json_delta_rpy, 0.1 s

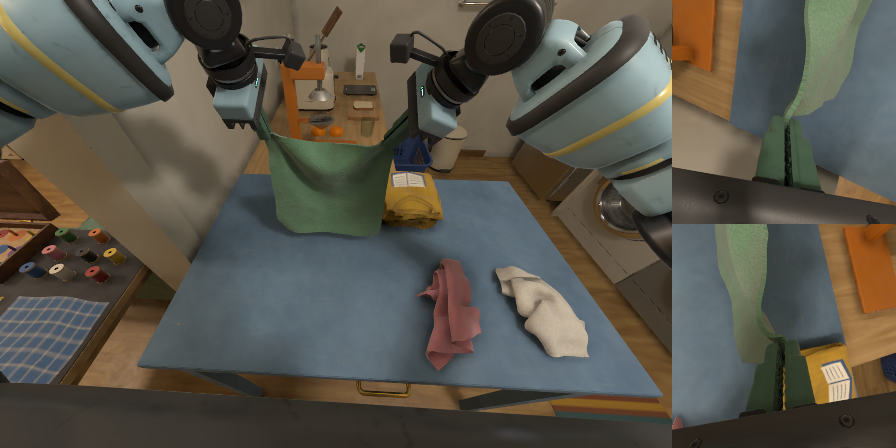R 598 -80 1118, 39 42 -82, 91 -1 42, 4. L 596 162 1128, 43 0 -90, -90 0 -43, 2. Base. Head 3 48. Camera 182 4 1334, 67 3 -74, 5 -100 0

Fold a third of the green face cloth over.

{"right": {"grip": 0.06}, "left": {"grip": 0.00}}
